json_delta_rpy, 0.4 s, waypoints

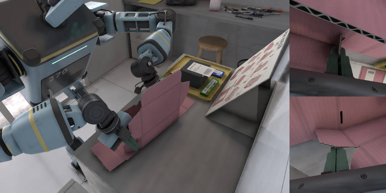R 587 -105 821, 39 28 -88, 2 95 32, 0. L 587 129 798, 62 4 -78, -7 100 0, 3. Base. Camera 851 -365 1372, -47 58 -67, 80 60 -4

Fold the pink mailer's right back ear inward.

{"right": {"position": {"x": 2.9, "y": -29.0, "z": -10.0}, "rotation": {"roll": 18.9, "pitch": -0.9, "yaw": 0.8}, "grip": 0.05}, "left": {"position": {"x": -0.4, "y": -2.8, "z": -8.0}, "rotation": {"roll": 1.4, "pitch": -0.2, "yaw": -0.6}, "grip": 0.00}, "base": {"forward": 0.1, "left": 0.0, "turn_left": 0.0}}
